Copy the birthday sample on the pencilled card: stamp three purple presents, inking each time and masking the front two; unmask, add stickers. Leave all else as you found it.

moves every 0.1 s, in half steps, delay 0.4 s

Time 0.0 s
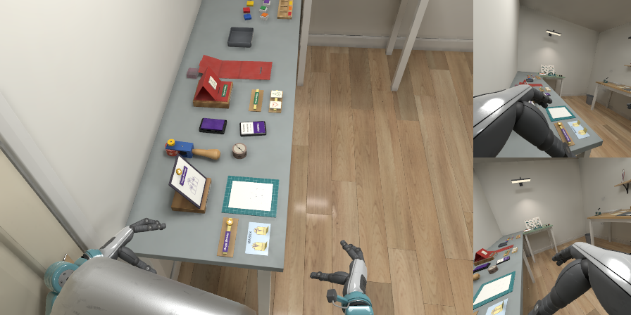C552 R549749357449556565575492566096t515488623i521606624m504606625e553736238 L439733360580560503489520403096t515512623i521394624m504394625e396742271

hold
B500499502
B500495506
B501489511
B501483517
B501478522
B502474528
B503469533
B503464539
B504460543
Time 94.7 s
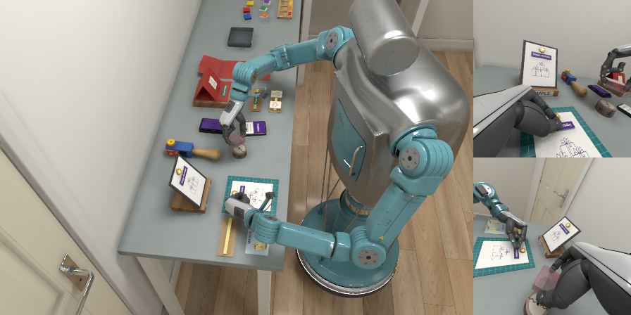C552 R487763478518596476420500439027t515517624i515572625m506545563e534746560 L490784432511557581599500486000t517458624i517449626m507456563e579767374

R478494558500538500500 L488454405t498516501i499485500m500501508
R481500555501538499500 L491462419i499489499
R480500553501538499500 L494472439t500505500
R480500553501538501500 L495484466
R480502553501538501500
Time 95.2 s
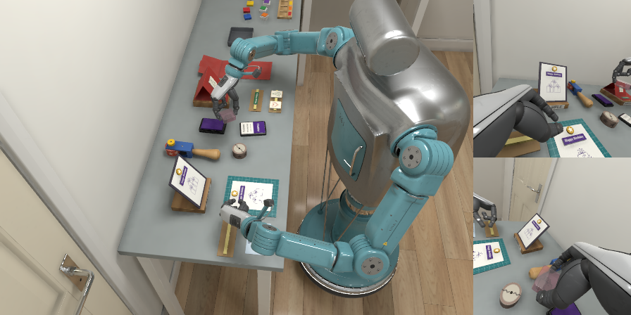C552 R480753494512595473409500458027t515517624i515572625m506545563e537737570 L488771416511558581599500487000t516464624i516442626m507456569e576761364

R480500553500538500500
R480500553500540500500
R481500552500540500500
R481500552501538499500
R480500553503538500500e503504500
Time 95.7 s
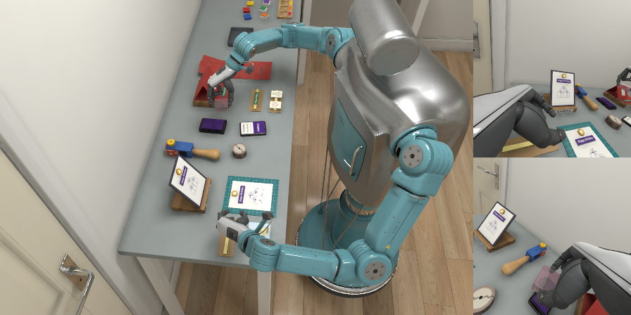C552 R475753508502596471400500492027t515517624i515572625m506545563e543733576 L486764403511557581599500486017t515475624i515431625m507456574e575756359

R478500552501538501500
R478500552500538500500
R481500552500538500500
R481500552501538501500
R480500551501538501500
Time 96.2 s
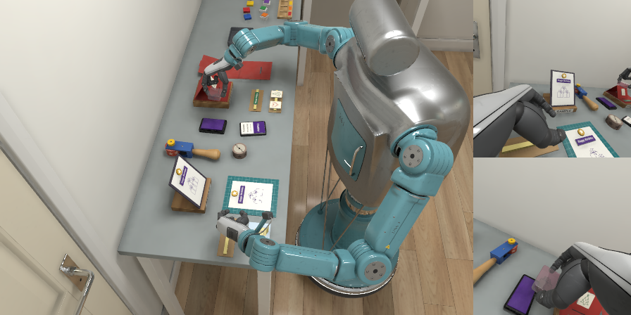C552 R468753524491596472405500530027t515517624i515572625m506545563e546732578 L486764403511557581599500486017t515476624i515431625m507456574e575756359

R478500552500538500500
R478500552501538499500
R478500552501538499500
R480500551500538500500
R480500551501538501500
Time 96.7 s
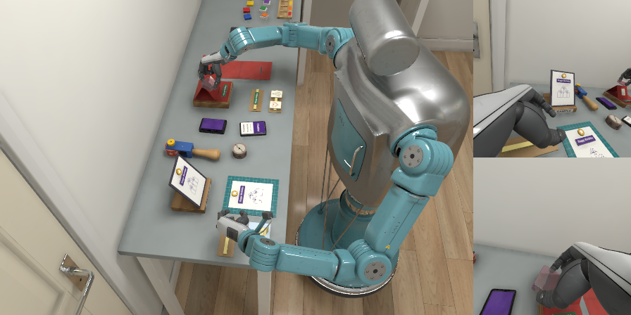C552 R462753538482595477421500561027t515517624i515572625m506545563e545733577 L486764403511557581599500486017t515476624i515431625m507456574e575756359

R480500551501538501500
R480500551500540500500
R478498552500540500500
R478498552501538499500
R480500551503538500500
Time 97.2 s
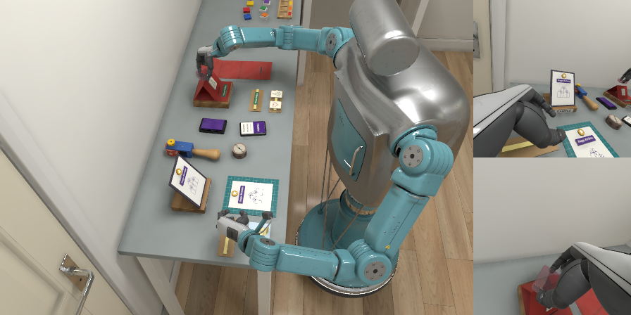C552 R457753550476596483444500583027t515517624i515572625m506545563e541734574 L486764403511558581599500487017t515476624i515431625m507456574e575756359

R478500549501538501500
R477500551500538500500
R478502552500538500500
R477508553501538501500
R474528559501534501500
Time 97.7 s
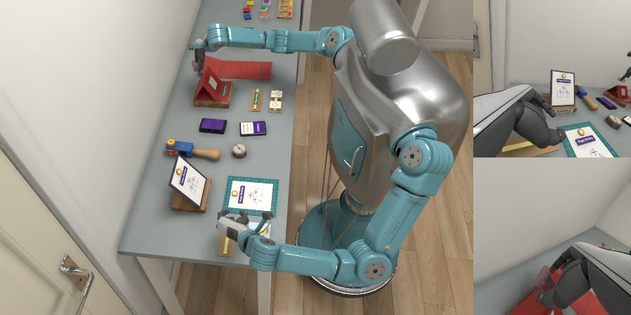C552 R451753566472596494480500598027t515517624i515572625m506545563e534734569 L486764403511558581599500487017t515476624i515431625m507456574e575756359

R471552565500528500500
R474574562501518499500e483498483
R477584553501508501500e490504487
R484578544e496508487
R488560531501500501500e495506486
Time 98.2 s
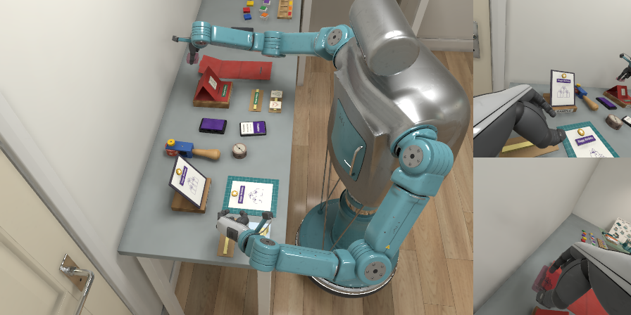C552 R445755579471596503510500599027t515517624i515572625m506545563e525732562 L486764403511558581599500487017t515476624i515431625m507456574e575756359

R494534517
hold
hold
R500500500
hold
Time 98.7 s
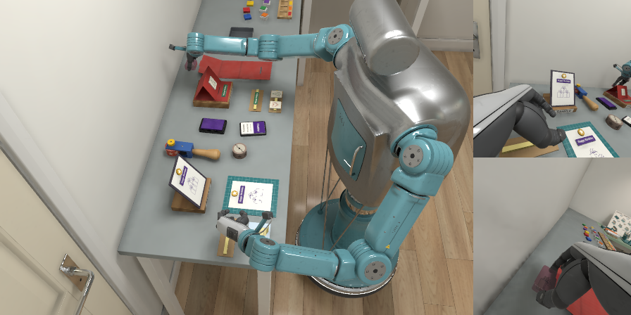C552 R440775593472596506519500598027t515517624i515572625m506545563e522733558 L486764403511558581599500487017t515476624i515431625m507456574e575756359

Rt500517497
R500508500
R500520500
R500532500
R500538500
R501534501
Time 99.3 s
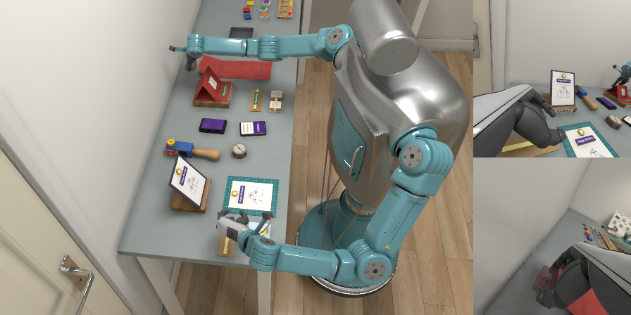C552 R439776593471596506519500598027t515517624i515572625m506545563e522733557 L486764403511557581599500486017t515476624i515431625m507456574e575756359

R500526500
R500516500
R500506500
hold
hold
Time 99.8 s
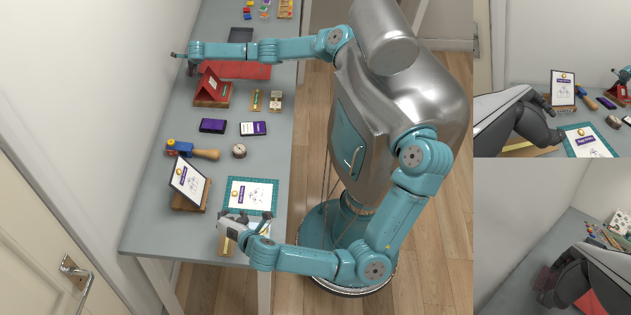C552 R440783593472596506519500598027t514517624i515572625m506545563e521735555 L486764403511557581599500486017t515476624i515431625m507456574e575756359

Rt501509499i501492499
Rt501500500i500499500
Rt500499500i500501500
Rt500498500i500501500
R500500500t500498500i500502500
Rt500498500i500502500
Rt500494500i500508500m500499504
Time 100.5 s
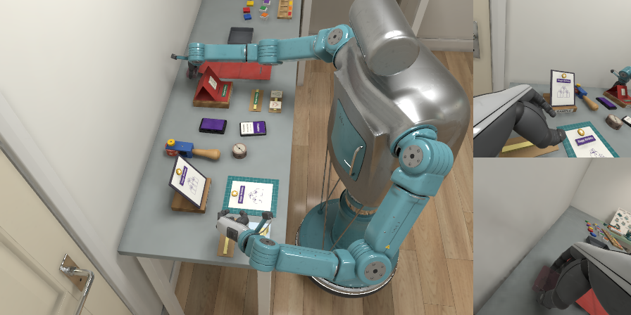C552 R439785593471596506519500598028t515517624i515573625m506545563e521736555 L486764403511557581599500486017t515476624i515431625m507456574e575756359

Rt500496500m500498507
Rm500498507
Ri500502500m500500506
R500496500t501500500m500500505
R500488500
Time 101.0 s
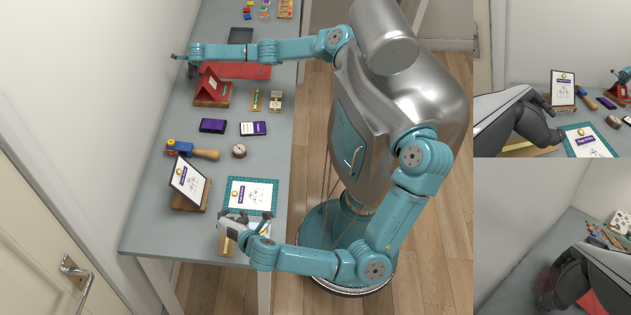C552 R439785593471596506519500598036t514511624i515580626m506544565e521736555 L486764403511557581599500486017t515476624i515431625m507456574e575756359

R500478500m500500502
R500466500
R506452503500500503500
R517436506500498506500
R538430510501494513500
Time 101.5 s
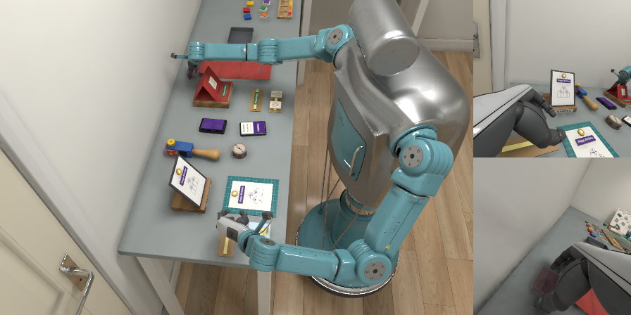C552 R439783593471596506519500598038t515510624i515583626m506543574e521735555 L486764403511557581599500486017t515476624i515431625m507456574e575756359

R561432516503492523500e596498590
R570440518504490527500
R562450515504490524500
R541466508501492516500
R518484504
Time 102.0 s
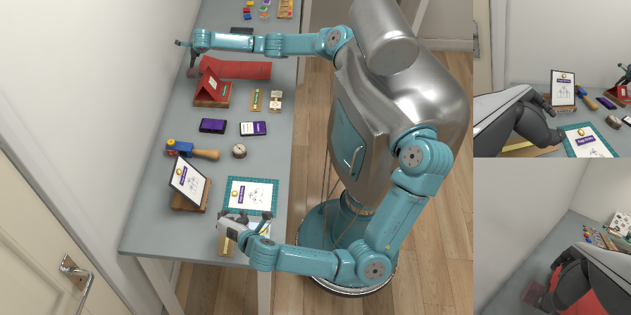C552 R443770594466594506517500599038t515510624i515583626m506543574e528735563 L486764403511557581599500486017t515476624i515431625m507456574e575756359

R504496501500500503500
hold
R500502500500500500500
hold
hold
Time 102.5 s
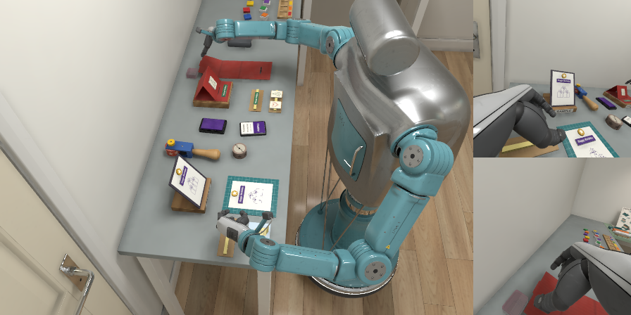C552 R455759597450587505510500600038t515510624i515583626m506543574e548731579 L486764403511557581599500487017t515476624i515431625m507456574e575756359

R500500500
hold
hold
hold
hold
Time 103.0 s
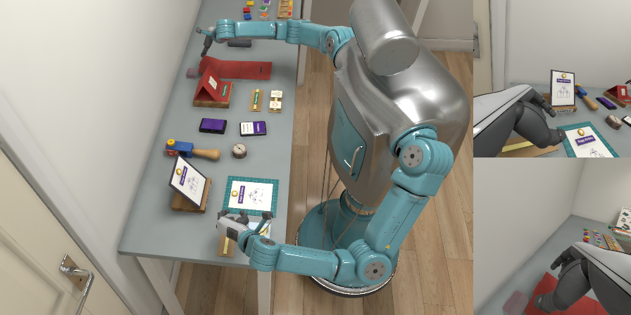C552 R455759597450586505510500599038t515510624i515583626m506543574e548731579 L486764403511557581599500486017t515476624i515431625m507456574e575756359

hold
hold
hold
hold
hold
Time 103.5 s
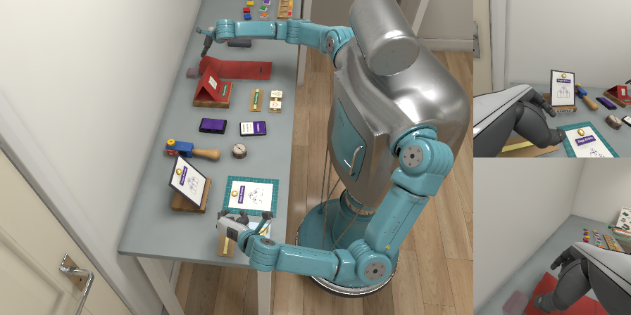C552 R455759597450586505510500599038t515510624i515583626m506543574e548731579 L486764403511557581599500486017t515476624i515431625m507456574e575756359

done
